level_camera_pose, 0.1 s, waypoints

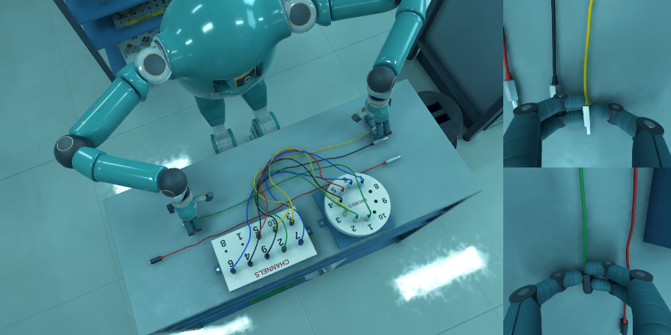R -255 1117 273, 2 98 -20, 35 -19 -92, 5, tips 0 -14 129, 12 4 131, -12 12 130. L 313 1119 564, 12 98 -15, -39 18 90, 7, tips 0 13 129, 12 -10 130, -12 -12 130. Base. Camera 1121, -7 93 37, 100 7 0
R436779318502598480535481408005t500500500i500500500m500500500 L578780391512598485461518590007t500500500i500500500m500500500 B500500500

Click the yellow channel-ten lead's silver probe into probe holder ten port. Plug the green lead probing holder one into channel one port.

R437774318502598480535481408000t500504499i500497498m500498499 L578775390512598485461518590003t500498499i500502499m500502499
